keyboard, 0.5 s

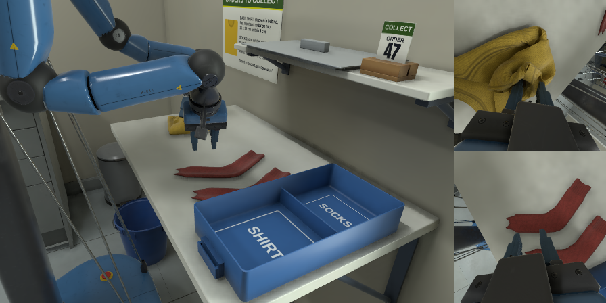R -54 328 718, -6 90 42, 99 0 16, 37. L -149 393 1100, -22 82 -53, -31 -57 -76, 29. Base. Camera 1257, 1 44 90, 100 -1 0

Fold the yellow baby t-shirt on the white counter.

L> a3 f5 s5 x5
